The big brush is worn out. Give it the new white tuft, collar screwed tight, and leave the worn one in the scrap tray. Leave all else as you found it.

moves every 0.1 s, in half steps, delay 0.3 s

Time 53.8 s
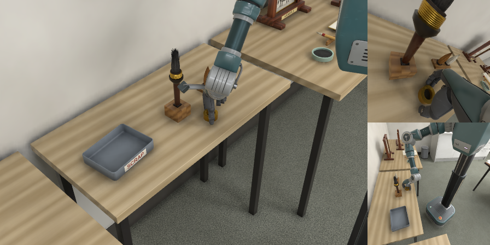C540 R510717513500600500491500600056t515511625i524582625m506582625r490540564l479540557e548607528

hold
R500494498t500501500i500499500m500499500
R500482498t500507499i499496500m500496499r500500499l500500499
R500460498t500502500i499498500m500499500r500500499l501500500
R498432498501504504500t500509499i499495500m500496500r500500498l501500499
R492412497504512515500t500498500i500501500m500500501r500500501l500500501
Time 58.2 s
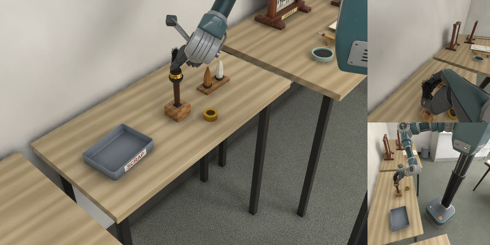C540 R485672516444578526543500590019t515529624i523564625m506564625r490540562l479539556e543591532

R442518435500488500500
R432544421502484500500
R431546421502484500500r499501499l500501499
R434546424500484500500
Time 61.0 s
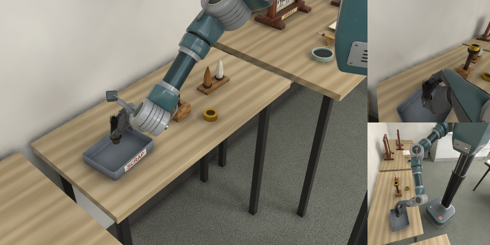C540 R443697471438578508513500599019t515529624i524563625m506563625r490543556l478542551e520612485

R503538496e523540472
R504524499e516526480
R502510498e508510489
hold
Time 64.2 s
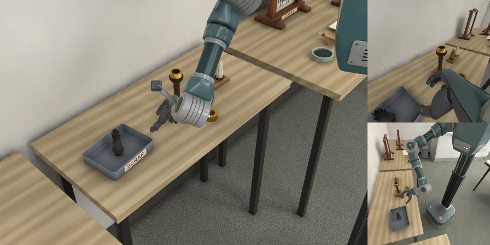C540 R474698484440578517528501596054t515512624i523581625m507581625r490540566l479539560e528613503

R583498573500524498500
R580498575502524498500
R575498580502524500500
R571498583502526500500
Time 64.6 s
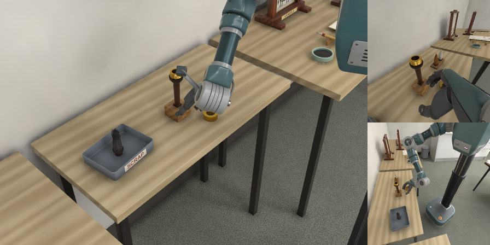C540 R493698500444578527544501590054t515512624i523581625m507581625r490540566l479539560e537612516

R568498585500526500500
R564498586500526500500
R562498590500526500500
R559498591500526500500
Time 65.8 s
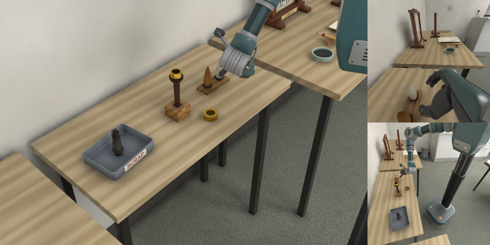C540 R528703552462578550580501559054t515512624i523581625m507581625r490540566l479539560e567604540

hold
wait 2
R495506507t500504500i500497500m500497500
R484512520t500505500i500495500m500495500
R476518532t500505500m500495500
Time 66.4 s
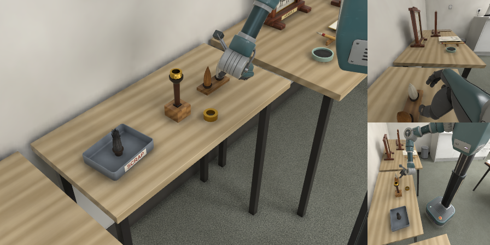C540 R528705552462578550580501560054t515512624i523581625m507581625r490540566l479539560e566605539

R471520540i500499500m500499500
R476514532t500507499i500497500m500497499r500500498l500501498
R484506522t500501500i501500500m500499500r500500499l500501500
R492500509t500505500i500497500m500496500r500500499l500500499
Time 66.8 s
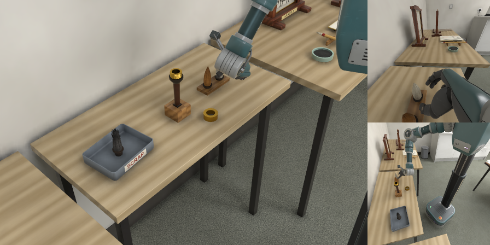C540 R524707557462578550580501560045t515516624i523577625m507577625r490540566l479539560e564606537

Rt500498500i500500501m500500501r500500501l500499501
Rm500501500
Ri500501500
hold
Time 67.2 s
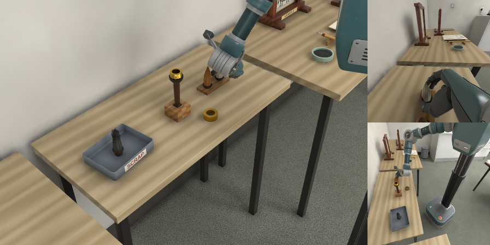C540 R520710562462578550580501560039t515520624i524575625m507575625r490540565l479540559e562607536

hold
R500500498t500505500i500493500m500495500
R501502496t500511500i500488500m500489500
Rt500511500i500488500m500488500
Rt500508500i500494500m500495500
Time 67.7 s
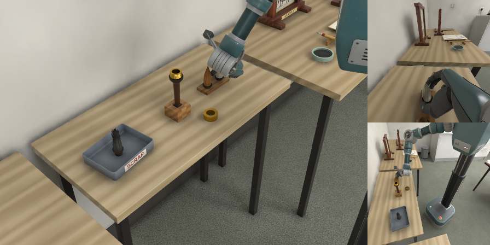C540 R520710562462578550580501560041t515519624i524575625m507575625r490540566l479539560e562607536

Rt500498500i500499500m500499500
Rt500503499i499497499m500498499r500500499l500501499
Rt501509497i499494498m499495498r500500497l501500498
Rt501513497i499493498m499494498l501500497
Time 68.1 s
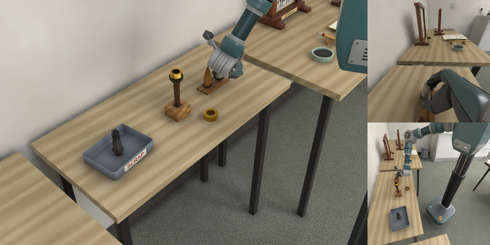C540 R520710562462578550580501560022t515528625i524564626m507565625r490540566l479539560e562608536

Rt501512497r500500497l501500497
Rt501513497i499493498m500494498r500500497
Ri499492498r500500497l501500498
Rm500494498r500500497l500500498
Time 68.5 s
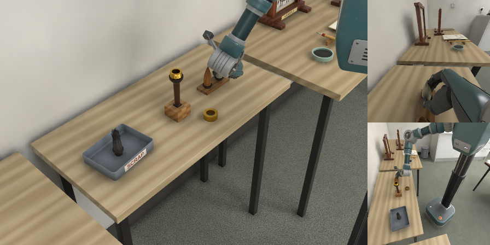C540 R520710562462578550580501560019t515529624i524563625m506564625r490540563l479539557e562608536

R500492498r500500497l500500498
R500480498
R500458498r500501498l500501498
R501436496
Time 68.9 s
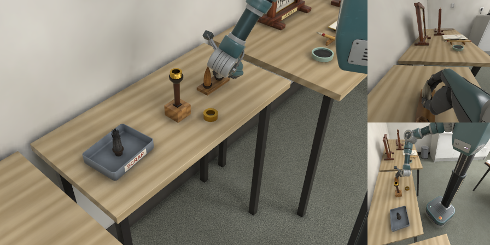C540 R520710562462578550580501560019t515529624i524563626m506563625r490540560l479539554e562608536

R498426477502496500500
R495428448502490500500r499501499l500501499
R491436423500484500500
R487444409500480500500
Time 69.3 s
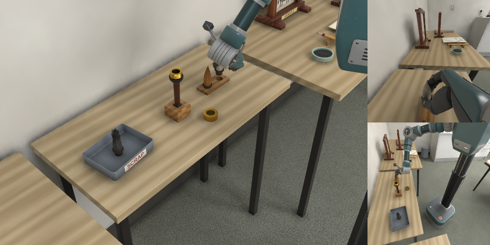C540 R520700562462578550580501560019t515529624i524563626m506563625r491541557l479540552e565603539

R484448404500478500500r500501499l500501499
R480448407502478500500e474488496
R473446412502478500500
R462444414500478500500
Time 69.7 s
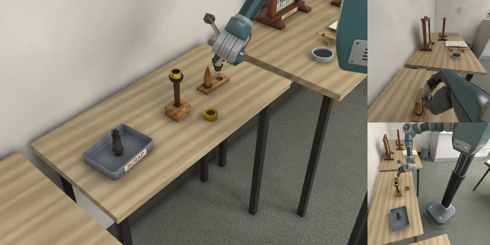C540 R518687545456578545572500569019t515529624i524563626m506563625r490541557l478541551e566597542

R453442421500476500500
R446442428500476500500
R444446435500478500500
R449452444500480500500e449466481
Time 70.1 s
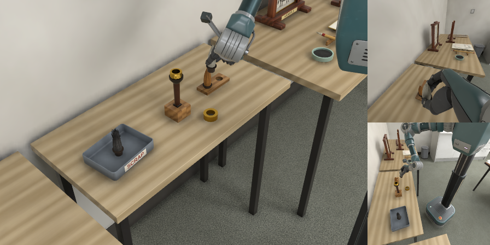C540 R511675526450578537560500580019t515529624i524563626m506563625r490542556l478542551e560594540

R461464457500484500500e452464482
R473474471502490500500e470474489
R487486483500494500500
hold
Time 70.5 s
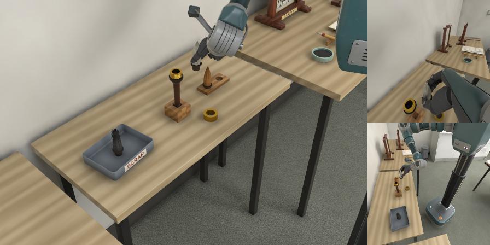C540 R499664514445578529546500589019t515529624i524563626m506563625r490542556l478542551e550590537

hold
hold
hold
hold
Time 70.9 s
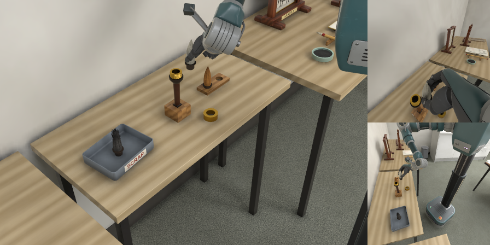C540 R497662511444578527543500590019t515529624i524563626m506563625r490542556l478542551e546587535

hold
R501500496
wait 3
R489498506496500497500
R473498514491500494500
R462500520487500492500
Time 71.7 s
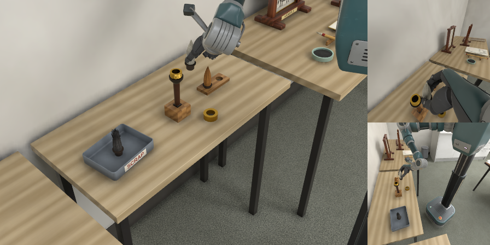C540 R497662511444578527543500590019t515529624i524563626m506563625r490542556l478542551e546587535

R460502521488500490500
R464504520490500490500
R471506517489500492500
R482508511489500494500
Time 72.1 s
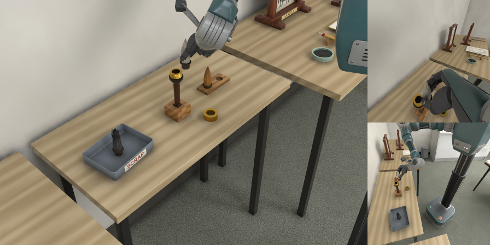C540 R492663513447582523543503590019t515529624i524563626m506563625r490542556l478542551e547585536

R491510507490500496500
R497514504492498497500
R500516502492498497500
R500514500
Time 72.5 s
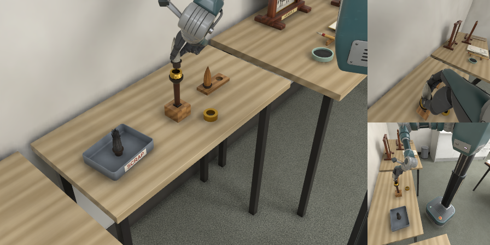C540 R485664517452586516544508590019t515529624i524563626m506563625r490542556l478542551e547583536

R500510498t500513496r500501500
R500506498504500501500
R502502498508500503500
R503504492515500507500
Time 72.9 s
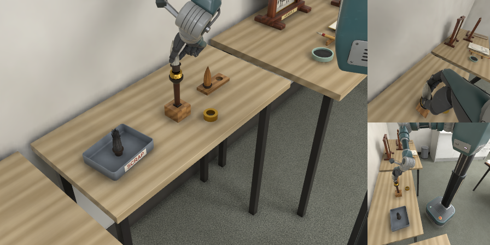C540 R485668518454588511543512589019t515529624i524563626m506563625r490542556l478542551e548584537

R506506489523500510500
R507512485522500512500
R506514487519500509500
R506514491513500506500
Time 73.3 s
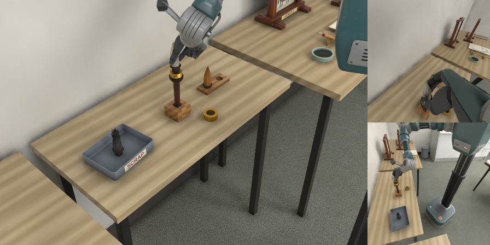C540 R485669518452586516543508590019t514529624i524563625m506564625r490543556l478542551e547585536

R505512493508500503500
hold
hold
R500500498
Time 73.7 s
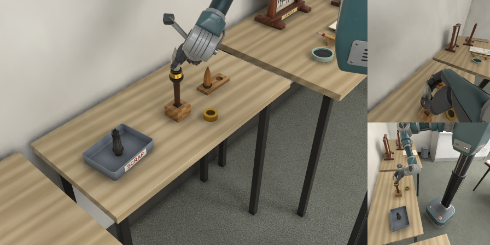C540 R485672516446580527543498590019t514529624i524563625m506564625r490543556l478542551e542590532

hold
Rt501510498i499494498m500496499
R502498498t500503499i500498499m500499499
R502496498t500499500i500501500m500501500
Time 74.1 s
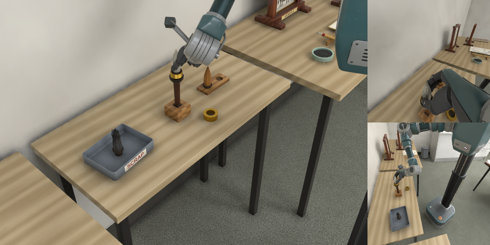C540 R486673516446579528543497590019t514529624i524563626m506564625r490543556l478542551e542591531

Rt500499500i500501500m500501500
Rt500499500i500502500m500502500
Rt500498500i500502500m500502500
Rt500494500i500507500m500506500r500499501l500499501
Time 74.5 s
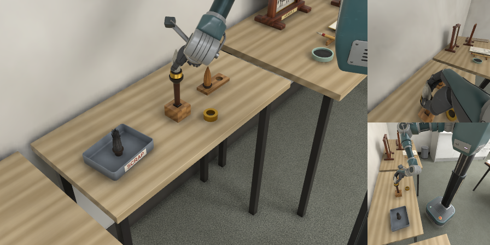C540 R486672516446579528543498590021t514528624i524563625m506564625r490543556l478542551e542591531

Rt500489500i500512500m500511500r500499502
Rt501485500i500516500m500515500r500498506l501498505
Rt501484500i500516500m500516500r500499504l501499504
Rt501490500m500510500l501499506
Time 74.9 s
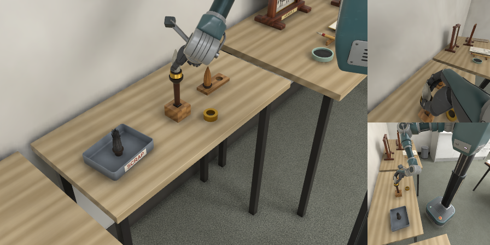C540 R486672516446579528543497590028t514525624i524567626m506568625r490543556l478542551e542591531

Rr500498503
Rr500498503l500499503
Rr500499503
R507498495l500500501
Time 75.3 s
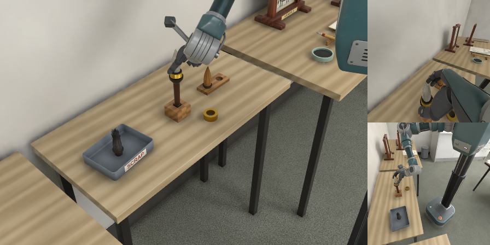C540 R486672516446579528543498590064t515507624i524586626m506586625r490541561l479540556e542591531

R514496490r500501501
R532492481r500501501
R554492471
R561506474498490487500
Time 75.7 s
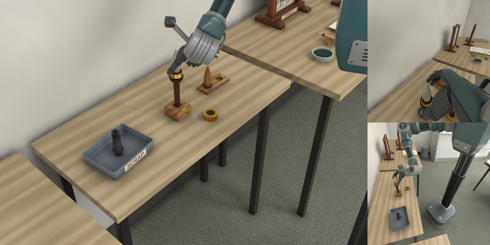C540 R486672516446579528543498590066t515506624i524587626m506587625r490539565l478539559e542591531

R558528484495478473500
R545546496491470460500
R536558504489466456500e510488510
R529560507490464454500
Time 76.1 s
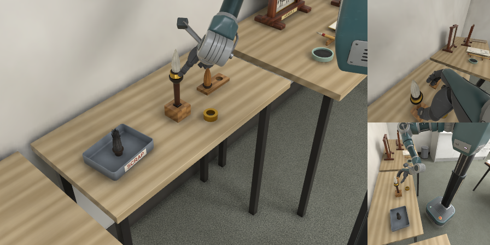C540 R495672512448581526540497591066t515506624i524587626m506587625r490540565l478539560e545591533

R529560507490464454500
R528564505489466456500
R524568504490470462500e507524497
R516570501495478473500e506542491
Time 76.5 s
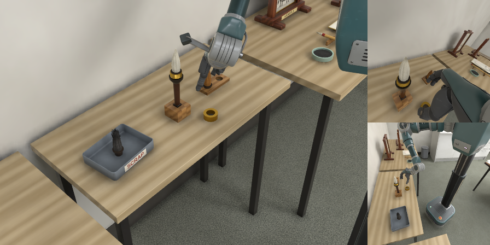C540 R504684512471595510516494599066t515506624i524587626m506587625r490540566l478539560e547589535

R510570502498488486500
R504556499
R503536496
R503516496
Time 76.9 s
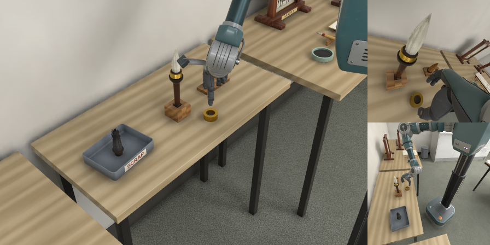C540 R510699513497600501493499600066t515506624i524587626m506587625r490540566l478539560e548594534

R502504498
R500500498500500500500
hold
Rt500502500m500499500
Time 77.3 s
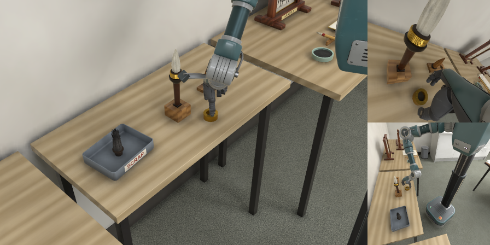C540 R511708513500600501491499600066t515506624i524587626m506587625r490540566l478539560e546600531

R500504498
R500514498t500511500i499496500m500495500r500500499l500500499
R502526498t500503500i500497500m500497500r500500501l501500500
R502536498t500506500m500497500r500500501
R500532500t500497500i500499500m501500500
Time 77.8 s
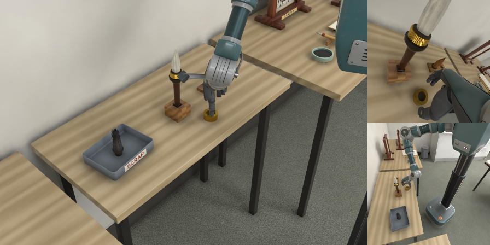C540 R510708513500600500491500600064t515507624i524587626m506586625r490540566l478539560e546600531

R500522498
R500510498i500499500m500501500
R502504498
hold
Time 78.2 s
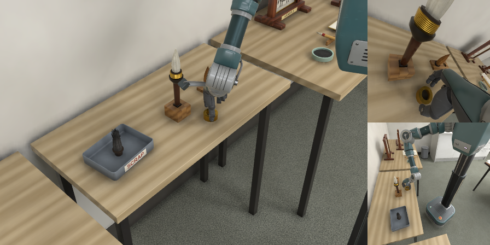C540 R510715513500600500491500600055t515513624i524584626m506583625r490540566l479539560e546604528

hold
R500500498t500502500i500499500m500499500
Rt500507500i500494500m500493500
Rt500513500i500488500m500488500
R502500498t500512500i500488500m500488500
Rt500504500i500499500m500499500
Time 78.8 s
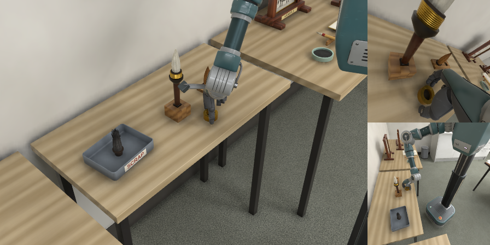C540 R510717513500600500491500600058t515511624i524583626m506583625r490540566l479539560e545605528

Rt501518496i499495498m500493497r500501498l500500498
Rt503534489i498487496m499485494r500500497
R500500498t503539486i498482495m499481493l500500497
Rt503537486r500500497
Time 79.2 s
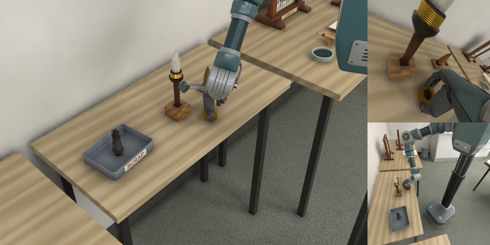C540 R510717513500600500491500600042t515518625i524574626m506575626r490540566l479539560e545605528

Rt503539485i498478495m500477492r500500497l501500497
R500496498t502532489i498482496m500481494r500500497
R500482498t501525493i498486497m501484496r500500497l500501498
R500464498500498500500t501524493i498488497m501486496r499500497l500500498
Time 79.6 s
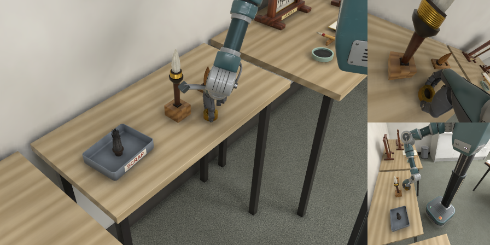C540 R510717513500600500491500600038t516522624i524574625m505575625r491540563l479539557e545606528

R500434498500492500500t501522494i498489498m500487496l500500498
R500408498500486500500r500501498l500501498
R500394498500482500500t502524494i498488498m500486496
R496392497500480500500t502528492i498486497m500484495e543438544
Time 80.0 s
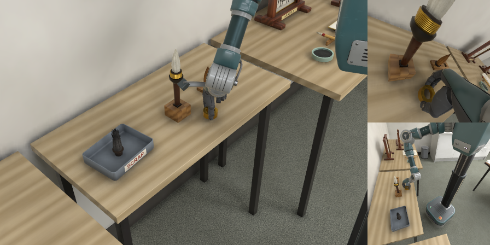C540 R510714513500600500491500600038t515521624i524574625m506575625r490540559l479540554e546603529

R486392498500474500500t502530491i498485497m500483495r499501499l500501499
R476394500500466500500
R461398501500454500500r500501499e547440531
R451404504500444500500r500502499e560450531
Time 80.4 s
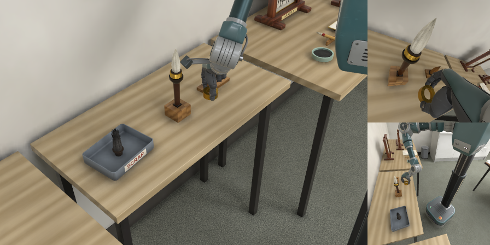C540 R510693513500600500479500598039t515521624i524574625m506575625r491541557l479541552e552590538

R444408507500440500500e553448523
R440410506500438500500e555454522
R438412505500436500500t502529492i498486497m500485495e552464515
R440418506500438502500
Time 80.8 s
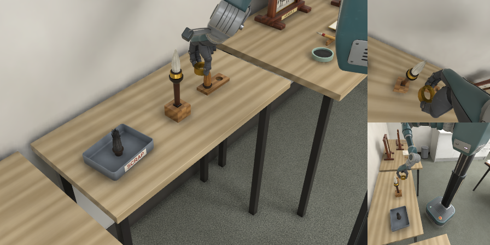C540 R502671514500600500449500586038t515521624i524573625m506575625r490542556l478542551e562578544

R450440506500448502500
R463470502500458500500
R482512501500472500500
R494544499500484502500t502528492i498487497
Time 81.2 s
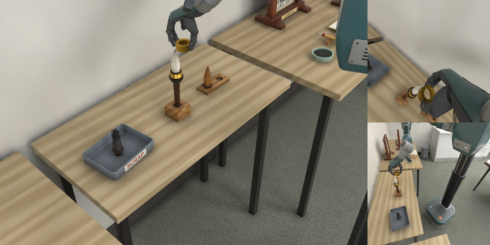C540 R489653516500600500416500555038t515520624i524573625m506575625r490543556l478542551e571569547

R503562496
R503562496500498500500t502527492
R503548496
R503532496t502528492e502528500
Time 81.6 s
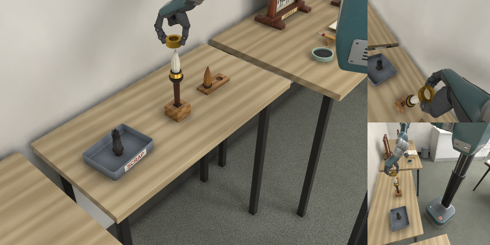C540 R484654517500600500406500534038t515520624i524573625m506575625r490543556l478542551e572568547

R502514498
hold
hold
hold
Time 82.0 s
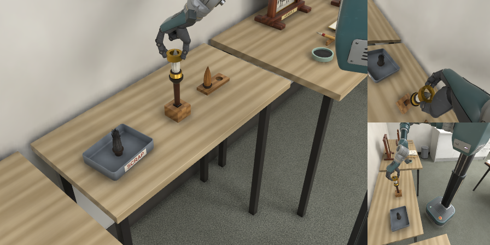C540 R484664516500600500406500533038t515520624i524573625m506575625r490543556l478542551e569574547

R503512496498500500500
R502526498496500499500
R502532500492500497500
R499530504491500494500
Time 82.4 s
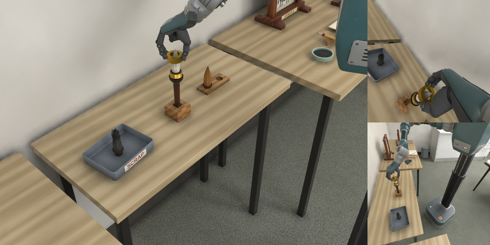C540 R484665516500600500406500534038t515520624i524573625m506575625r490543556l478542551e570575547

R500526502491500494500
R500520500490500496500
R500514498
R502510498
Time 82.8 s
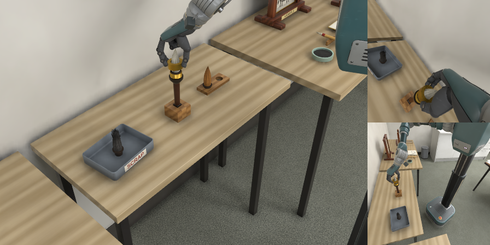C540 R484672517503600494406505533038t515520624i524573625m506575625r490543556l478542551e568578546

R503506496504500503500
R503504494508500503500
R503504492510500504500
R501504492511500504500
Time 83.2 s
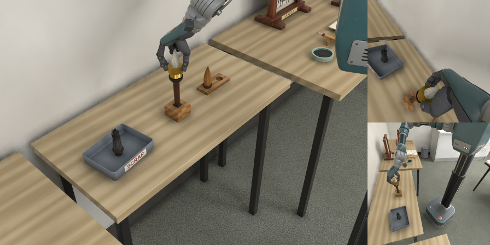C540 R484675517504599491406507533038t515520624i524573625m506575625r490543556l478542551e567579546

R503504494509500506500
R503502494507500505500
R503502496
hold
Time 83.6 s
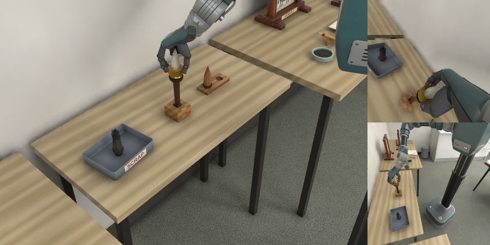C540 R484676517501600498406502533038t515520624i524573625m506574625r490543556l478542551e567581546

hold
hold
R502502498
R502502498500504500500
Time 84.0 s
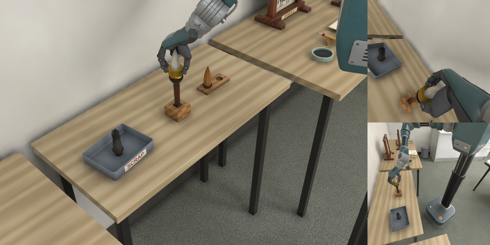C540 R484677516499600500406500533038t515520624i524573625m506574625r490543556l478542551e567582546

R502500498500512500500
R502500498502526498500
R500500498502542498500
R500500498500562500500
R500500498500584500500e448524475
